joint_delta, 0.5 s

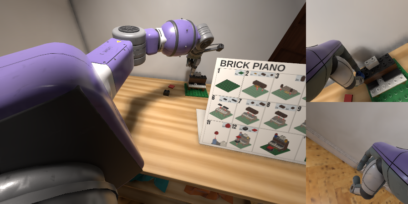R joints 49 124 4 97 -82 77 -131, 454 -490 327, 0 0 -100, 76 -65 0, 7, tips 17 31 107, 18 63 108, 6 44 74, -10 40 66. L joints -43 126 78 64 64 -72 66, 665 486 103, 0 0 -100, -62 -78 0, 4, tips 15 -32 124, 16 -57 125, 7 -45 63, -10 -43 56. Torso joints 261. Base. Head 60 40. Camera 171 74 392, 38 66 -64, 87 -50 0

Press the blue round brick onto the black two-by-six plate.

R499501501500500500500499t500501500i500500500m500500500r500500500 L491499496498499513504496t501485495i502514495m500500500r500500500 B500500500
